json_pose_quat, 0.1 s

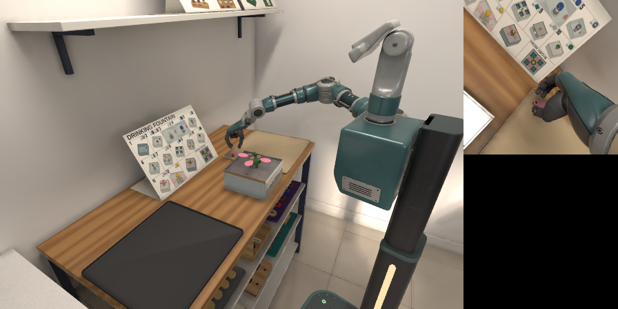R 684 -83 963, 0 0 -100, 90 44 1, 26, tips 15 26 124, 24 67 125, 6 67 125, -10 41 66, -22 39 60. Base. Camera -127 785 1565, 61 -63 -48, -73 -68 -3
{"arm": {"position": [0.684, -0.083, 0.963], "rotation": [0.001, 0.528, 0.849, 0.003], "gripper": 0.026, "thumb": [0.015, 0.026, 0.124], "index": [0.024, 0.067, 0.125], "middle": [0.006, 0.067, 0.125], "ring": [-0.010, 0.041, 0.066], "little": [-0.022, 0.039, 0.060]}, "base": [0.000, 0.000, 0.000]}

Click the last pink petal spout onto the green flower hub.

{"arm": {"position": [0.705, -0.092, 0.949], "rotation": [0.000, 0.590, 0.808, 0.003], "thumb": [0.015, 0.026, 0.125], "ring": [-0.010, 0.041, 0.065], "little": [-0.021, 0.039, 0.060]}}
